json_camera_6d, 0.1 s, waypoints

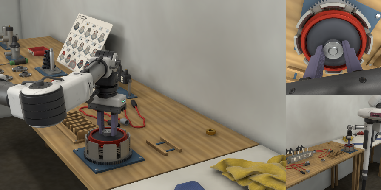R -110 112 1376, 0 94 33, -92 -13 38, 33. Base. Camera 648, 1 -94 -33
{"arm": {"position": [-0.110, 0.112, 1.376], "rotation": [-0.403, 0.305, -0.863, -0.915, -0.132, 0.381], "gripper": 0.033}, "base": [0.000, 0.000, 0.000]}

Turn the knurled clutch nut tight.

{"arm": {"position": [-0.110, 0.112, 1.376], "rotation": [-0.657, 0.246, -0.712, -0.753, -0.225, 0.618], "gripper": 0.026}, "base": [0.000, 0.000, 0.000]}
